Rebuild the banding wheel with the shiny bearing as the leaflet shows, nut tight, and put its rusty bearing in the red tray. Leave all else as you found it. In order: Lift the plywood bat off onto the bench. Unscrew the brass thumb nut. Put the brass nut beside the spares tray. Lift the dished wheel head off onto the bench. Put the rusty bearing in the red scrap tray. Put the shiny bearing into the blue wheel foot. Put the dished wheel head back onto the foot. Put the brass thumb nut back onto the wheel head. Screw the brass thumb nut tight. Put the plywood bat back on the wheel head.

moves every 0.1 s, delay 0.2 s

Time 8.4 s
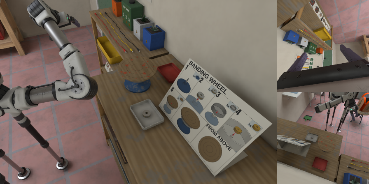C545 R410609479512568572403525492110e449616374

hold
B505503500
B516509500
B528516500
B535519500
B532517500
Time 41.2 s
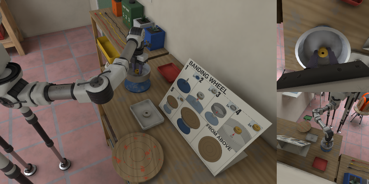C545 R499666459500600500585500447033e464622377

R500500500500500500500
hold
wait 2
R500500500500523500500
R500500500500547500500
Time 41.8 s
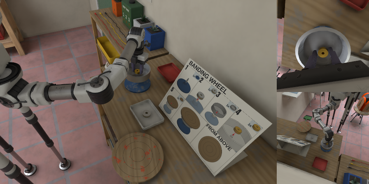C545 R499666459500600500587500451039e464622378

R500500500500555500500
R500500500500556500500
R500500499500556500500
R500500499500556499500
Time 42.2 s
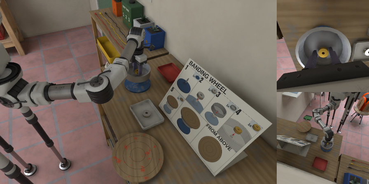C545 R499666459500600500549500413039e464621378

R500500500500556499500e500500499
R500500501500556500500
R500500501500556500500
R500500500500556500500
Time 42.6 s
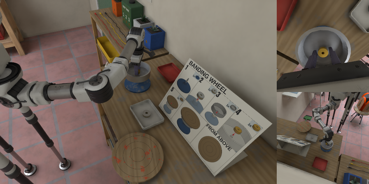C545 R499666459501600500468500405039e463620377

R500500500500556500500
R500500499500556500500
R500500500500556499500
R500500500500556499500
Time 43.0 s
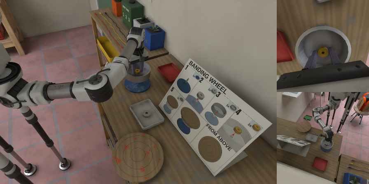C545 R499666459500600500408500461039e463619377

R500500500500556500500
R500500500500556500500
R500500500499555500500e500499502
R500500500499555500500
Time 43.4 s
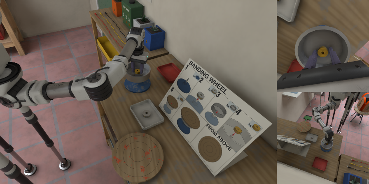C545 R499666459500600500409500542039e463617377

R500500500500556499500
R500499500500556499500
R500499500500556500500
R500500500500556500500
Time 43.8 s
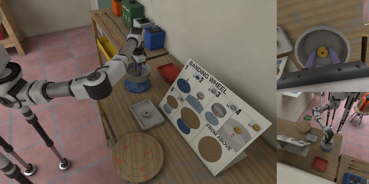C545 R499666459500600500470500595039e463615377

R500501500500556500500
R500500500500556499500
R500500500500556500500
R500500499500556500500
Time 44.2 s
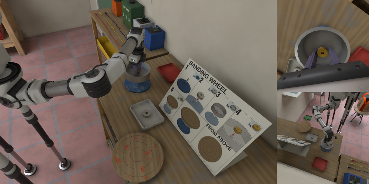C545 R499666459500600500551500586039e462612377

R500500500500556500500
R500500500499552500500e498494501
R500499500499533500500
R500500500500512500500
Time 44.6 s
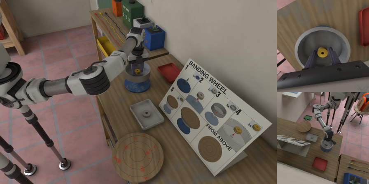C545 R499666459500600500598500520039e461609377

hold
R500500500500499500461
R500500500
R500500500500500500500
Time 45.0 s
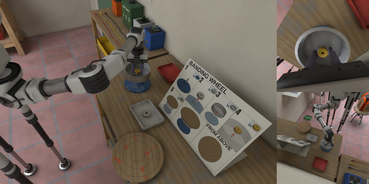C545 R499666459500600500600500490039e461608377

hold
hold
hold
hold
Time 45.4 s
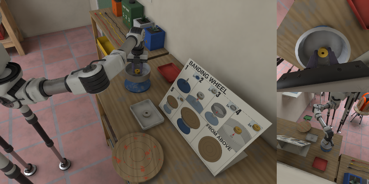C545 R499666459500600500600500491031e461608378

hold
R501500500500477500500
R501500500500454500500
R501500500500446500500
R501500500500445501500
R501499500500444501500
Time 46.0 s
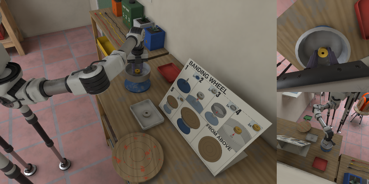C545 R499666459500600500597500524031e461609377

R501499500500444501500
R501499500500445500500
R501499500500445500500
R501499500500444501500
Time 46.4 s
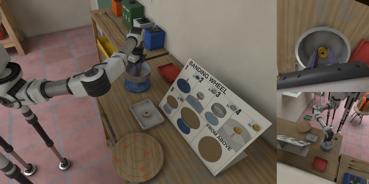C545 R499666459500600500549500587031e462612377

R501499501500444501500
R501499501501445500500
R501499501501445500500
R501499501501444500500
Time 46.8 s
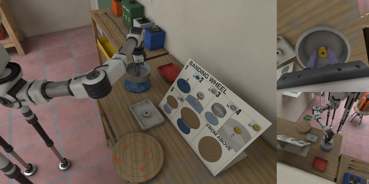C545 R499666459500600499470500595031e463614377

R501499501501444500500
R501498501501445500500e502509501
R501498501501445501500
R501498501501444501500
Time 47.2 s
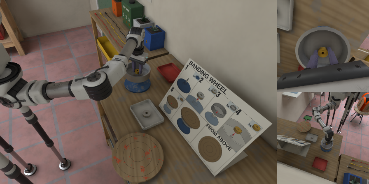C545 R499666459500600499410500543031e463616377

R501498501501444501500
R500498501501444501500
R500498501500445500500
R500498501500445500500
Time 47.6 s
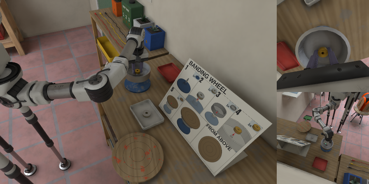C545 R499666459500600500407500463031e463619377

R500498501500445501500
R500498501500445501500
R500497501500448501500
R500497501500467500500
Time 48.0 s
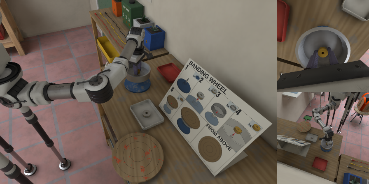C545 R499666459500600500463500407031e464620377

R500498501500488500500
hold
R500500500
R500498500
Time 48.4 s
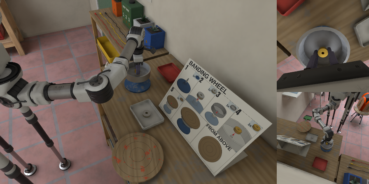C545 R499665459500600500512500401031e464621378

R500489500
R500478500500499500500
R499471499500495500500
R498469497500491500500e495475499
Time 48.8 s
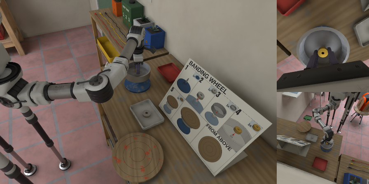C545 R499663459500600500512500401031e463620378

R495472491500487500500e494476492
R491478483500484500500
R486490475500482501500
R482501468500482501500e493495463
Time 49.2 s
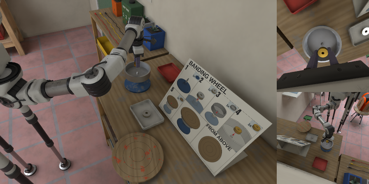C545 R498651458501600500525500403031e462611377

R478511463500483501500e489493456
R477517460500483501500
R478523461500482501500
R480526464500482501500
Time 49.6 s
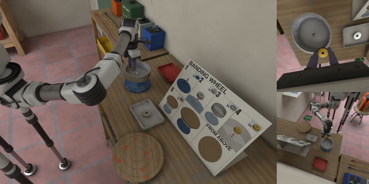C545 R491650445500600500549500413031e459608362

R483531471500483501500
R486535478500483500500
R490541485499482500500
R494544491500483500500
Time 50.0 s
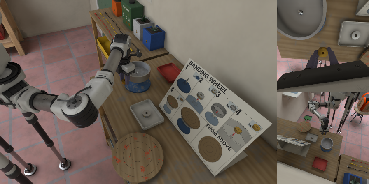C545 R482661429500600501570500429031e454615344

R498542495500486500500
R499536499500490500500
R500525500
R500515500500499500514
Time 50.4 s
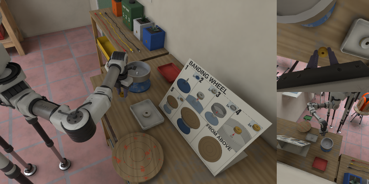C545 R480680425500600500586500448031e452626339

R500506500500500500511
hold
hold
hold
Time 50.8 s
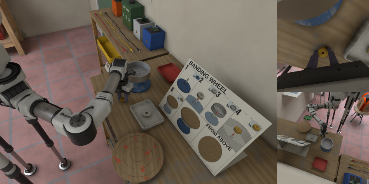C545 R479687425500600500588500452031e452629339

hold
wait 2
R500488500
R500474500
R501462501502504498500
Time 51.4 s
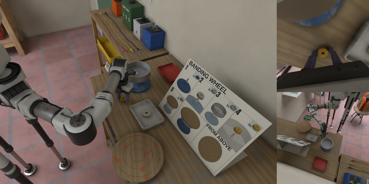C545 R479687425500600500588500452042e452629339

R502455504503508497500
R503453511504511496500
R505456521505512495500
R508465532505512495500
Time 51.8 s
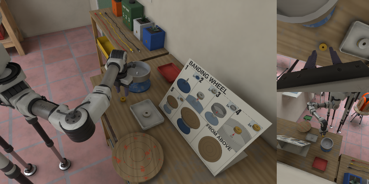C545 R480672425503600502585499447042e452622338

R510475541505512495494
R511484547505511495500
R512490550505510495488
R512493550504509496500
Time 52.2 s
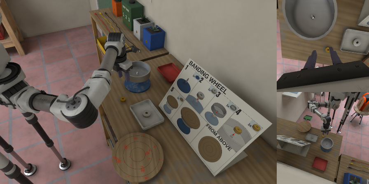C545 R483657438511599508574498432042e455614347

R512494550504509496500
R511496550504509495500
R511498546504509495500
R508502533505508496500
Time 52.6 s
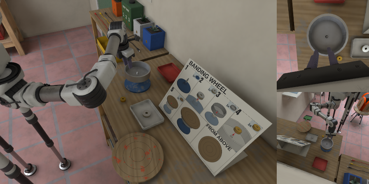C545 R488653460518598513563498422030e460610365

R505507518504507497500
R503506507502504498500
hold
hold
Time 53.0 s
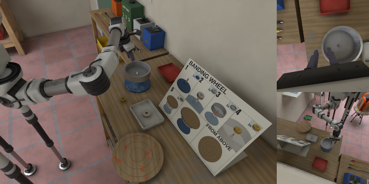C545 R491654475525596515553500415030e461609377

hold
hold
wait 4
R500513500
R499525500500500500491
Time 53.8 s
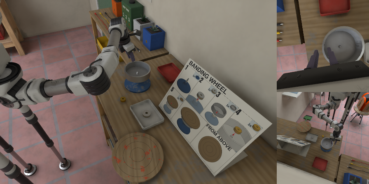C545 R491654475526595516552500415030e461610377

R499530499
R499526499
R499515500
R500505500
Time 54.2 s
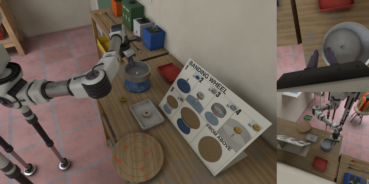C545 R491664475526595515552500415030e462613377

hold
R500500500500500500479
hold
hold
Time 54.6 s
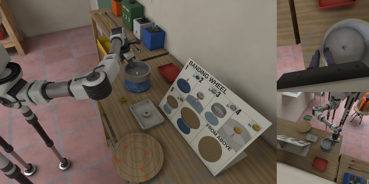C545 R491667475526595516552500415014e463615376

hold
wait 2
R500488500
R500476500
R498468500500499499500
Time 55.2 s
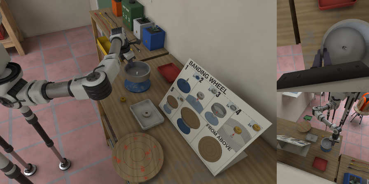C545 R491666475526595516552500415007e463615376

R492469500499498499500
R476484502499496499500e498492499
R458501504499494499500e500500499
R449512505499493499500
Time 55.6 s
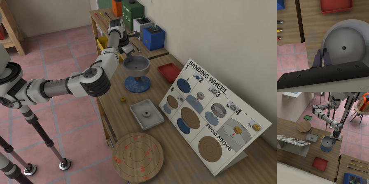C545 R488655475525595517554501416007e462610376

R447515505499494500500
R447518505499494500500
R448519505499494499500
R450523504499494499500
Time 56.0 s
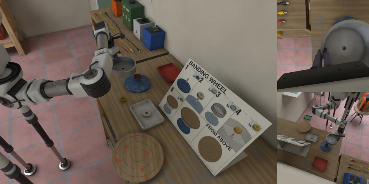C545 R466661477524595519561501421007e462611376

R455528504499493500500
R468532503499493500500
R482534501499494500500
R492526500
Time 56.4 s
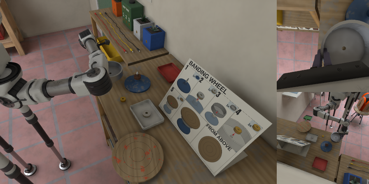C545 R446672480522595522569501428007e463614381

R497516499499499499517
R500507499
hold
hold
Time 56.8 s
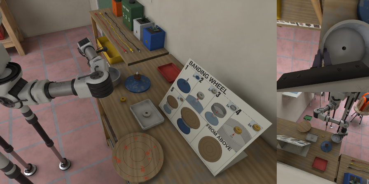C545 R443682480521595522572501431007e464619383

hold
hold
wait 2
R500488500
R500474500e498490499
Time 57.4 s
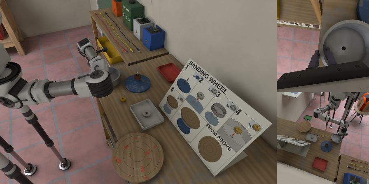C545 R443683480521595522572500431024e463619383

R503462499501502499500e497485496
R510458497502504498508
R524465492502505497500
R537476487502505497500
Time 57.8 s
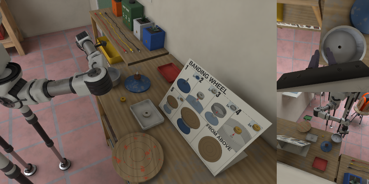C545 R444670479523595522571500429024e463615382

R544486484503505497500
R547491483503505497512
R548494483502505497500
R548496483502505497506
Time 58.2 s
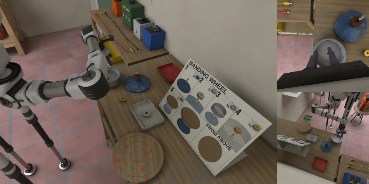C545 R460661474528593524565500424039e461610372

R547496483502505497500
R547496483502505497500
R547497483502505497500e498508485
R545500484503505497510
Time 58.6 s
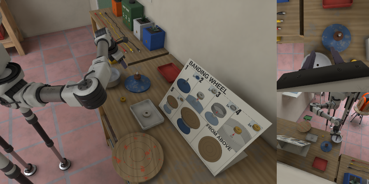C545 R481659466534591524559500419050e460611363

R535504487503505496500
R523507492502505496500
R511505496
hold
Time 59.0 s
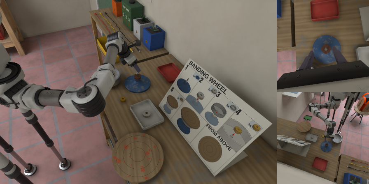C545 R498659460540588525553500415060e459615357

R500500500
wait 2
R500500500
R500504500
R500512500
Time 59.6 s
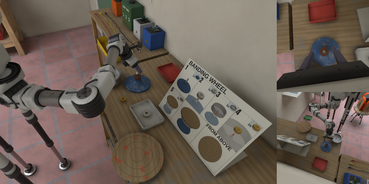C545 R500660459541588525552500414060e459615356

R499520500500500500492
R499524500
R499524500
R500521500
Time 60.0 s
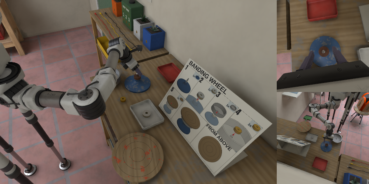C545 R500666459541588525552500414060e459617356

R500514500
hold
hold
R500500500500500500460
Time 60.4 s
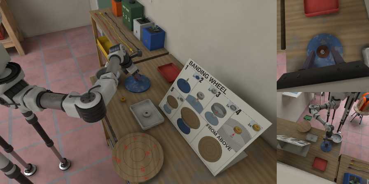C545 R500674459541588525552500414052e460621356

R500500500500500500460
R500500500500500500460
R500500500500500500490
R500500500500500500490
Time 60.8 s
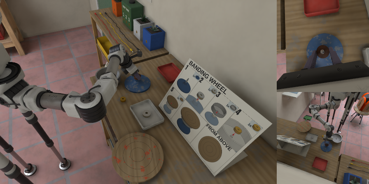C545 R500674459541588525552500414041e460622356

R500500500500500500490
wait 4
R500489500
R500478500
R500472500
R500471500e499491502
R504469502e499489504
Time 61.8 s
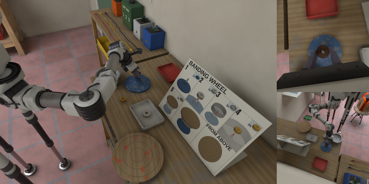C545 R499668459541588525552500415041e459619356

R511470505
R525483511500501500500
R538500517
R545513520
